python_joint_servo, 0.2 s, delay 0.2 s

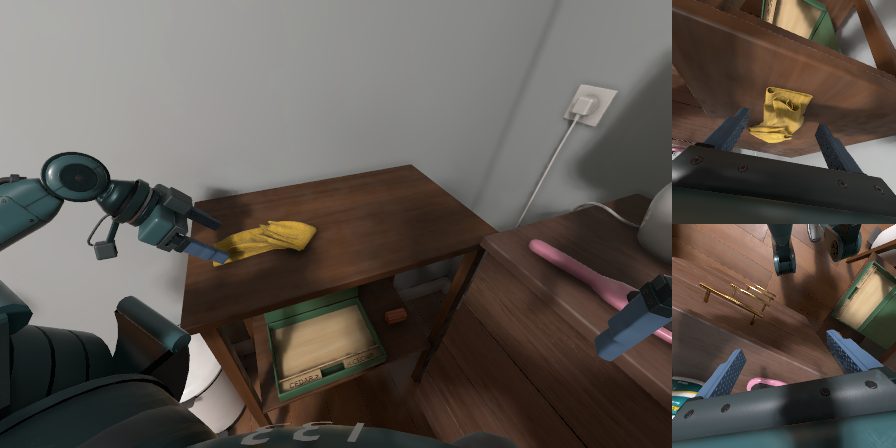R joints 103 53 -77 126 -69 104 -104, 332 -188 931, 0 0 -100, 0 100 0, 110. L joints 114 122 -105 129 101 -69 -29, 316 411 843, 51 -35 -79, 57 82 0, 90. Torso joints 234. Base. Head 29 39. Camera 105 41 1173, 68 37 -63, 48 -88 0
right.servo_j([1.798, 0.926, -1.337, 2.198, -1.208, 1.818, -1.808])
right.gripper.move(0.110)
left.servo_j([1.996, 2.134, -1.828, 2.245, 1.768, -1.197, -0.503])
left.gripper.move(0.090)
torso.move(0.234)
base.move(0.000, 0.000, 0.000)
head.move(0.498, 0.680)

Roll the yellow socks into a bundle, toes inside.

right.servo_j([1.798, 0.923, -1.339, 2.195, -1.209, 1.818, -1.808])
left.servo_j([1.962, 2.137, -1.923, 2.240, 1.721, -1.096, -0.539])
left.gripper.move(0.050)
